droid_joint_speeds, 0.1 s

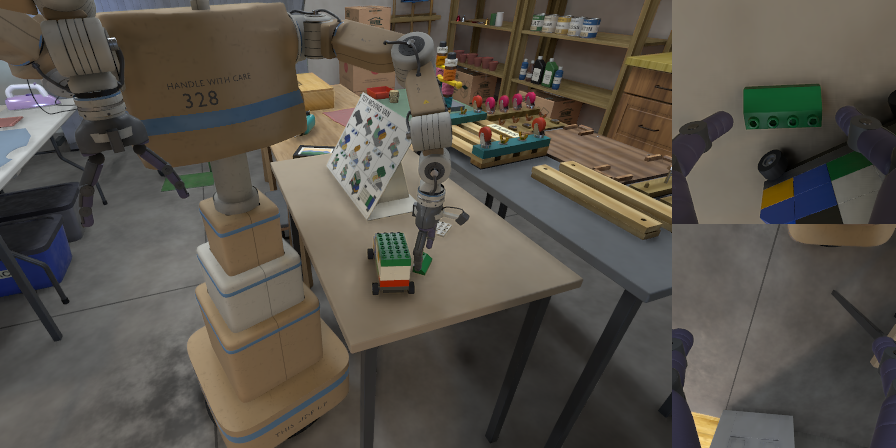R joints -42 143 58 126 -67 29 85, 319 -261 306, 0 0 -100, 0 100 0, 126, tips 0 -74 146, 0 74 147. L joints 87 21 -124 63 -56 11 -106, 463 286 40, 0 0 -100, 46 -89 -1, 74, tips 0 46 146, 0 -45 146. Torso joints 531. Base. Camera 953 -291 604, -70 46 -54, 57 82 -3

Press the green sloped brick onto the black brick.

[0.00, 0.00, 0.00, 0.00, 0.00, 0.00, 0.00, 0.00, 0.000, 0.000, 0.000, 0.000, 0.000, 0.000, 0.00, 0.03, 0.00, 0.04, 0.01, -0.03, 0.01, 0.41, 0.000, 0.000, 0.000, 0.000, 0.000, 0.000, 0.000, 0.000, 0.000, 0.00]
